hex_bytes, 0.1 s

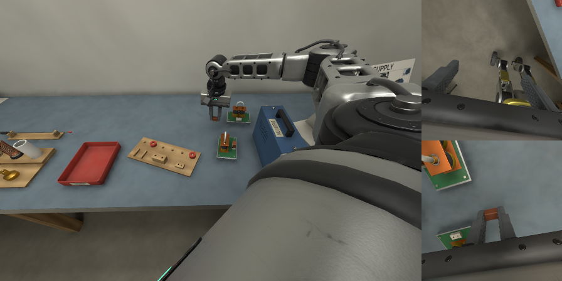R 19 413 492, -1 100 0, -99 -1 16, 21. L -406 174 -71, 0 100 0, 73 0 69, 110. Base. Head -43 49. Camera 488, 0 75 66, 100 0 0

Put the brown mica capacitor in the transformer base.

77B7097F980A7F57F2E69800800800800800800000800800800800800
